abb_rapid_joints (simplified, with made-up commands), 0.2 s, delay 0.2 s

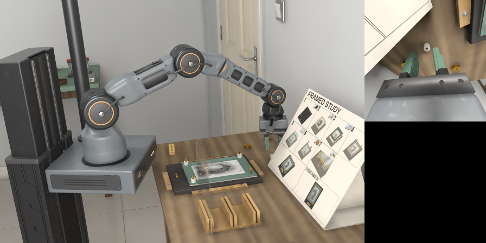R joints -26 62 62 0 56 -68, 592 262 52, 0 0 -100, -100 -8 0, 34. Torso joints 539. Base. Camera 610 -1325 711, -20 92 -33, 98 19 -8
MoveAbsJ [-26.2,62.2,61.6,-0.2,56.2,-68.4], v10, fine, tool0;
g_MoveTo 34.4;
Set_torso [538.8];
Set_base [0.0,0.0,0.0];

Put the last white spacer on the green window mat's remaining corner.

MoveAbsJ [-26.4,66.1,61.1,-0.2,52.8,-68.2], v100, fine, tool0;
